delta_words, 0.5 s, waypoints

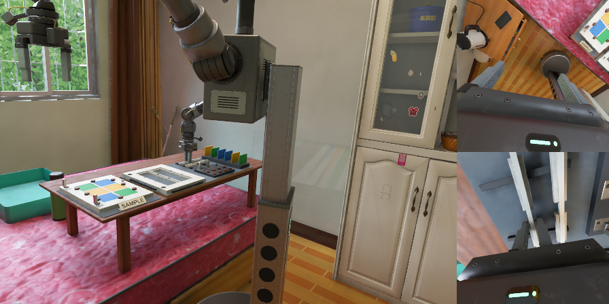R -220 517 1834, -1 100 0, 78 0 -62, 19. L -450 25 810, 0 100 0, 29 0 96, 110. Base. Camera 1337, 1 24 97, 100 -5 0

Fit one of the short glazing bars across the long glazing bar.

R left 1 up 21 near 3 close 19 L right 0 B500500500
